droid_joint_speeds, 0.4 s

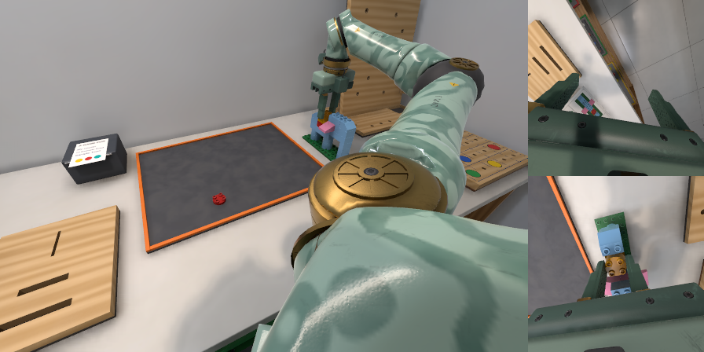R joints 98 120 -70 74 -129 122 -39, 212 -751 111, 1 -3 -100, -74 -68 1, 30. L joints 151 29 -100 98 163 -116 106, 510 111 236, 1 0 -100, 0 100 0, 110. Torso joints 112. Base. Head -73 39. Camera 206 -81 390, 23 -74 -63, -96 -29 0

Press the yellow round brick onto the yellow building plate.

[0.09, -0.02, -0.05, -0.01, -0.06, 0.02, -0.02, 0.81, 0.01, -0.01, 0.00, -0.01, 0.01, 0.00, 0.00, 0.00, -0.002, 0.000, 0.000, 0.000, 0.00, 0.00]
